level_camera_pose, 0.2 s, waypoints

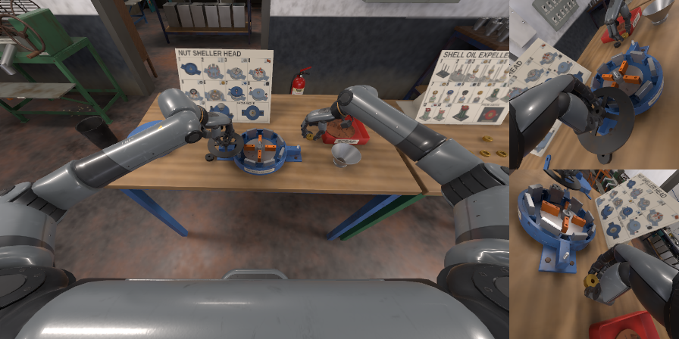R 232 492 527, 0 100 0, -84 0 54, 21, tips 16 26 123, 25 65 125, 6 62 125, -14 43 57. L -110 443 451, 3 100 4, -62 5 -78, 14, tips 16 -29 123, 25 -63 126, 6 -56 124, -14 -43 56. Base. Head 0 54. Camera 552, 0 81 58, 100 0 0
R558623382500600500416500554021t500500500i500500500m500500500r500500500 L473611363503600504438505422014t500500500i500500500m500500500r500500500 B500500500 E500500

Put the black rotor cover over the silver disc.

R558623382500600500416500554006t504528491i499482494m500488495 L486610366504600505434506425000t505472490i498519493m500508496
